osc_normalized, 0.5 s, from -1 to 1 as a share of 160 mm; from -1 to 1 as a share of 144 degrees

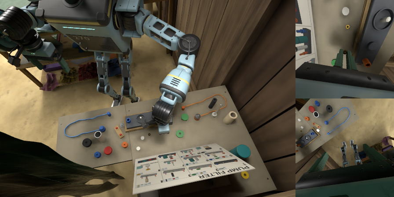R 432 4 375, 0 0 -100, 0 -100 0, 110. L 516 469 65, 0 1 -100, -96 -26 0, 11. Base. Camera 794 486 889, -47 -13 -87, -17 98 -6

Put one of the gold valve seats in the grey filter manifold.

[0.000, 0.000, 0.000, 0.000, 0.000, 0.000, -1.00, -0.340, 0.022, 0.151, 0.000, 0.004, -0.355, 0.88, 0.000, 0.000, 0.000]
